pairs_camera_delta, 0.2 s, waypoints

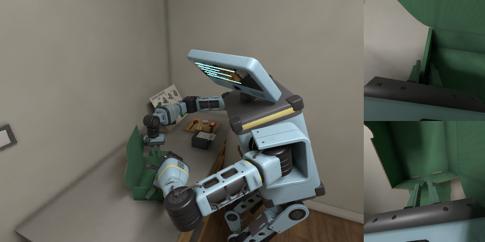R -147 198 1137, 9 94 32, -100 8 6, 20. L -157 346 923, -56 80 23, 3 -25 97, 20. Base. Camera 754, -2 -90 -44

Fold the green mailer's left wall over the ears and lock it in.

R: position x=+0 y=+13 z=+7 rotation rx=+0.4 ry=+0.4 rz=-0.6 grip=+1 | L: position x=-1 y=+21 z=+7 rotation rx=-1.1 ry=-0.2 rz=-0.8 grip=-3 | base forward=+0 left=+0 turn_left=+0.0
